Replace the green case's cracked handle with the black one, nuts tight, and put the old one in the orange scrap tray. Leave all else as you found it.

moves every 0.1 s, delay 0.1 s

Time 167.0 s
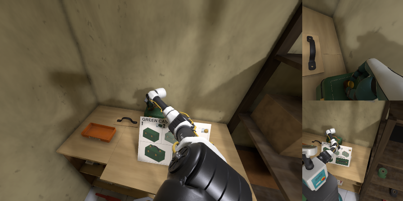C537 R494651431500600501441499581007t515532624i515561626m506545563r490542556l478542551e534597335 E446537

R501498498499527500500t500495500i499505500
R500498498500537500500
R500498498500543500500t500498500i500503500m500500501r500500501
R500498499500547500500t500499500m500500502r500499503l501498503
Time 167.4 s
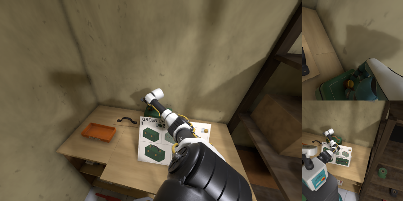C537 R494651432500600500467500594013t515527624i515566626m506544564r490541557l478541552e532600333 E446537

R499498499500551499500m500500507r500499506
R499498499500552499500r500500504l501499505
R498497498501544499500m500500504r500499503
R499497498500535499500m500500502r500500502l500500503
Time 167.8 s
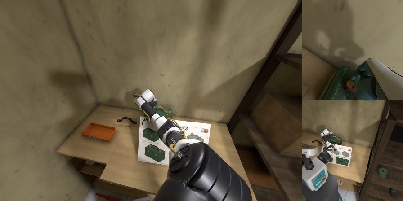C537 R495651432499600500531501595014t515527624i515568626m506543570r491540562l479539555e517603332 E446537

R501498498500529499500m500500502r500500502
R501498498500525499500l500500502
R500498497500516499500m500500502r500500502
Rm500500502
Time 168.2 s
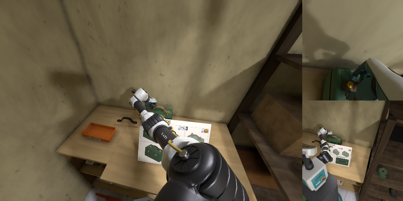C537 R495651432500600500568500573014t515527624i515568626m506543572r491540564l479539558e502594335 E446537

R501497497500501500500r500500501
hold
Ri499497499
Rt500510500i500494499
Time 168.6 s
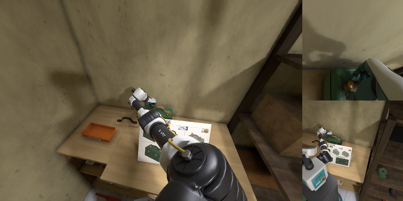C537 R495651432500600500572500569014t515527624i515568626m506543574r491540566l479539559e499591336 E446537

Ri500494500
R500497496500499500500t500504500
Rt500497499i500496500
Rt501505499i501495499
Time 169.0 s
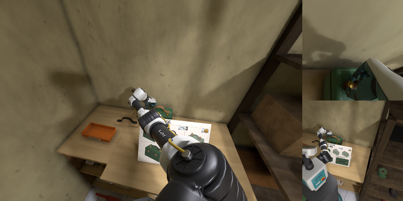C537 R494650432500600500572500570007t514531625i515563626m506543574r491540566l479539559e499591336 E446537

R502498498500499500500t501511497i502491497m500500498r499501498l500500498
R501498498500493500500t502516496i502489496m500500497r500500497l501500497
R501498498501482500500t501510498i501494498m500500497
R501497497501474500500t501509498i500495498m500500497r500500497l501501498
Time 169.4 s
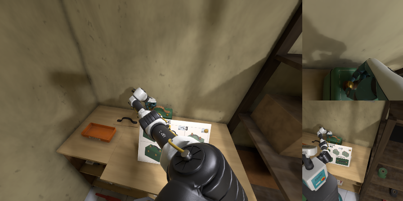C537 R495651432500600500569500572007t515531624i516561625m506543572r490540564l479539558e501593336 E446537

R501497497500470500500t501511497i501492497m500500497r500500497l500500498
R501498498500462500500t500511497i501490497m500500497l500500498
R500498499500454500500t500512496i502488496m500500497r500500497l500500498
R500497498500449501500t499513496i502487496m500500497l500501498
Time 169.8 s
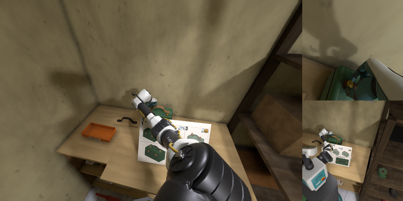C537 R495651432500600500536500593005t516532624i515562625m506544569r490540561l479540555e516602332 E446537

R500497498500449501500t499514496m500500497r500501497l500501498
R500497498500453501500t499513496m500500497l500501498
R500497498501456501500m500500497l500501498
R500497498501463501500m500501498r499501499
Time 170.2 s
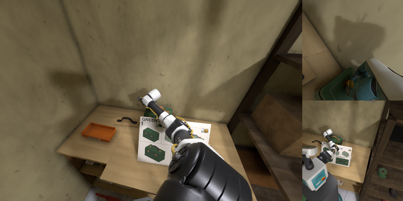C537 R494651431501600500472500596004t516534624i515562625m507544565r490540558l479541552e531601333 E446537

R499497498500478501500
R499497498500491501500
Rt499512496i502485495r500502499
hold
